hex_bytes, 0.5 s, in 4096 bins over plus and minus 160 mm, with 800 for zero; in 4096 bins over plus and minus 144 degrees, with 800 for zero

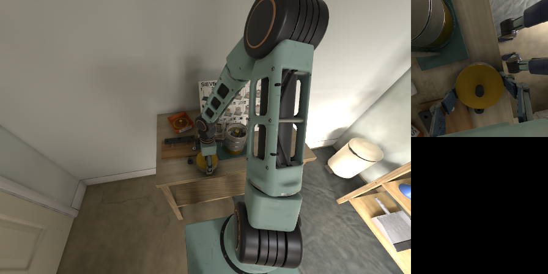R 7 669 404, 0 100 0, 18 0 -98, 103. Base. Head -10 50. Camera 692, 0 77 64, 100 0 0

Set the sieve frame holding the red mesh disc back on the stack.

8018016E4800800800529800800800800800
